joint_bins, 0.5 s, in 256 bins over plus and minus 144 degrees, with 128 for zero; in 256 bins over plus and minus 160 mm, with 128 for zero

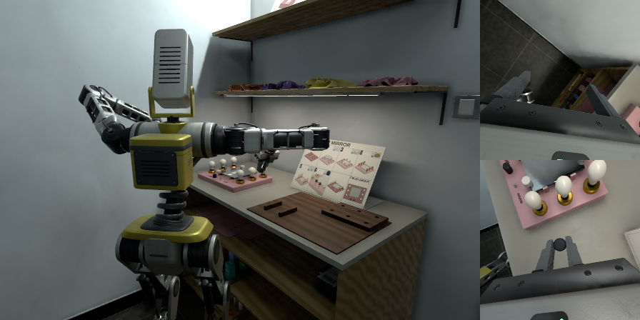R joints 89 76 -94 114 -93 54 1, 465 -281 134, 41 31 -86, 61 -80 0, 23. L joints 138 44 -144 122 -85 74 -47, 392 286 169, 12 32 -94, 94 -34 0, 110. Torso joints 388. Base. Camera -902 -377 493, 96 14 -22, 15 -99 -1

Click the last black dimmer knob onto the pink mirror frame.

131 108 128 124 115 134 159 1 128 128 128 128 128 128 128 255 128 128 128 128
